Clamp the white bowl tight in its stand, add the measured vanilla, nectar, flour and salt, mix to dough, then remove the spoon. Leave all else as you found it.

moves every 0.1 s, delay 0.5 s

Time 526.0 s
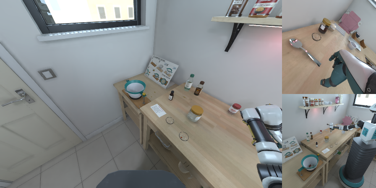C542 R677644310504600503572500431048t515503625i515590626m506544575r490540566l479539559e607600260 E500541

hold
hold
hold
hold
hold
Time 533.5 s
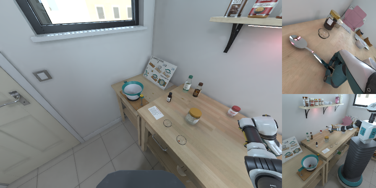C542 R683662306503600504570500429006t517530607i518560608m506543574r490540566l478539560e603603266 E500541

Rm500500497r500500497l500500498
Rm500500497r500500497l500501498
R498500498
Rt500501499m500501498r500501498l500501498
hold
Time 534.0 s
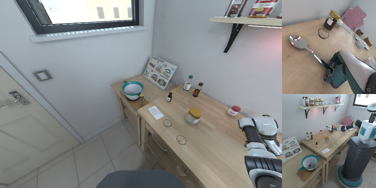C542 R683662306503600504570500429004t518532606i518560608m506543570r490540563l479539556e603603267 E500541

hold
R498492499m500500499r499501499l500501499
R498484499
R499473499
R498465499
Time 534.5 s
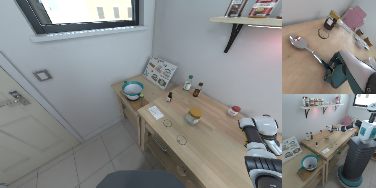C542 R683662306503600504570501429004t518532606i518560608m507544566r490540559l479540553e603603266 E500541

R498458499
R497455500499499500500t499503499i501495498r500501500
R497452505499495500500
R496448511499491501500
R495445516499488502500
